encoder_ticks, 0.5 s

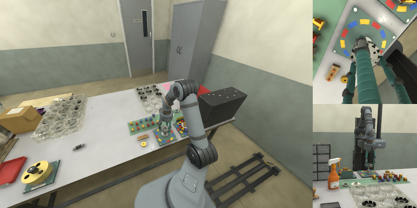R joints 55 -54 36 112 -10 37 5, 501 -133 92, 0 0 -100, -26 -97 0, 75. Torso joints 758. Base. Camera 20 137 820, 71 -28 -64, -37 -93 0
2673,1431,2453,3325,1939,2471,2100,75,758,0,0,2048

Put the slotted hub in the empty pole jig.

2676,1428,2490,3328,1951,2424,2113,66,758,0,0,2048
